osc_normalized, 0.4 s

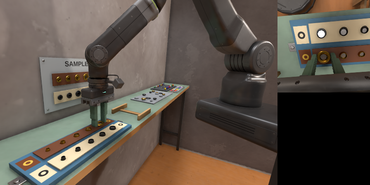R 258 523 31, 0 0 -100, -52 85 0, 34. Base. Camera -217 654 244, 83 -51 -22, -51 -86 5

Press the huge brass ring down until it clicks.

[0.000, -0.003, 0.019, 0.000, 0.000, 0.000, 0.13, 0.000, 0.000, 0.000]
